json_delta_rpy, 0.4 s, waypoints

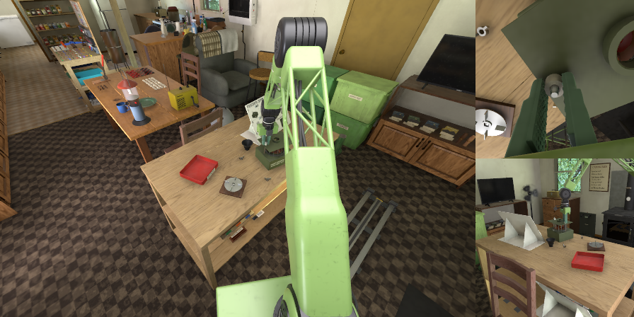R 903 -111 157, 0 0 -100, 8 -100 0, 18. Base. Head -8 43. Camera 22 183 892, 72 -10 -68, -14 -99 0

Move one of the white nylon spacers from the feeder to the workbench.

{"arm": {"position": {"x": -0.2, "y": 0.1, "z": 30.8}, "grip": 0.11}, "head": {"pan": -0.1, "tilt": 0.0}}
